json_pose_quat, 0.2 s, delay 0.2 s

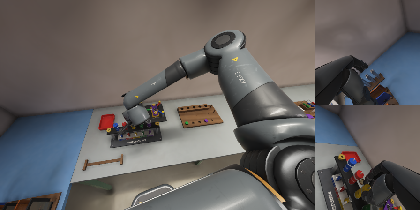R 497 20 187, 6 -3 -100, 93 37 4, 16, tips 15 31 123, 25 62 124, 6 66 123, -14 42 56. L 346 602 356, 0 1 -100, -23 -97 -1, 96, tips 17 13 122, 29 -106 123, 6 -107 125, -18 -107 121. Base. Head -17 48. Camera 125 -23 721, 64 -20 -74, -30 -95 0
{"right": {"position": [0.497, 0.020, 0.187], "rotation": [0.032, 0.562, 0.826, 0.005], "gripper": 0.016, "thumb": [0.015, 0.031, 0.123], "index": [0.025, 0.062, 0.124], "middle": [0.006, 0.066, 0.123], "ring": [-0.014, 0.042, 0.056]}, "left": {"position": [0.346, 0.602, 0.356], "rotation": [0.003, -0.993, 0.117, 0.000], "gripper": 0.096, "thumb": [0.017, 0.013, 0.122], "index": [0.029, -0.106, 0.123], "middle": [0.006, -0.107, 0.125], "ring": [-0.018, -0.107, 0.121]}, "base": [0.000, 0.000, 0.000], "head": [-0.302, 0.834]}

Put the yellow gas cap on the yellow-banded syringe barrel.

{"right": {"position": [0.497, 0.020, 0.190], "rotation": [0.031, 0.562, 0.826, 0.003], "gripper": 0.001, "thumb": [0.020, 0.063, 0.109], "index": [0.024, 0.048, 0.119], "middle": [0.006, 0.052, 0.118], "ring": [-0.014, 0.043, 0.056]}, "left": {"position": [0.346, 0.603, 0.356]}}
